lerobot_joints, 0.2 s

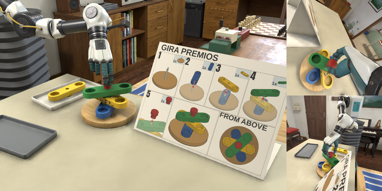R joints 46 8 54 -28 -83 63, 615 -396 137, -1 0 -100, 37 -93 0, 28, tips 21 25 124, 24 69 125, 6 68 125, -10 41 57, -22 41 52. Torso joints 378. Base. Camera 885 -1312 544, -14 89 -44, 99 15 0
{"j1.pos": 46.3, "j2.pos": 7.6, "j3.pos": 54.4, "j4.pos": -27.6, "j5.pos": -83.0, "j6.pos": 62.8, "grip.pos": 29, "thumb_x.pos": 20.5, "thumb_y.pos": 24.9, "thumb_z.pos": 124.0, "index_x.pos": 23.6, "index_y.pos": 68.8, "index_z.pos": 125.4, "middle_x.pos": 6.0, "middle_y.pos": 67.7, "middle_z.pos": 124.7, "ring_x.pos": -9.6, "ring_y.pos": 40.7, "ring_z.pos": 57.4, "little_x.pos": -21.5, "little_y.pos": 40.7, "little_z.pos": 52.4, "t1.pos": 377.6, "forward.pos": 0.0, "left.pos": 0.0, "turn_left.pos": 0.0}

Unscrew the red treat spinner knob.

{"j1.pos": 39.4, "j2.pos": 12.1, "j3.pos": 68.0, "j4.pos": -11.4, "j5.pos": -76.2, "j6.pos": 35.3, "grip.pos": 14, "thumb_x.pos": 16.7, "thumb_y.pos": 51.8, "thumb_z.pos": 115.0, "index_x.pos": 21.9, "index_y.pos": 53.7, "index_z.pos": 121.2, "middle_x.pos": 6.2, "middle_y.pos": 58.3, "middle_z.pos": 120.7, "ring_x.pos": -9.7, "ring_y.pos": 41.3, "ring_z.pos": 56.8, "little_x.pos": -21.5, "little_y.pos": 41.7, "little_z.pos": 50.5, "t1.pos": 377.6, "forward.pos": 0.1, "left.pos": -0.1, "turn_left.pos": 0.0}
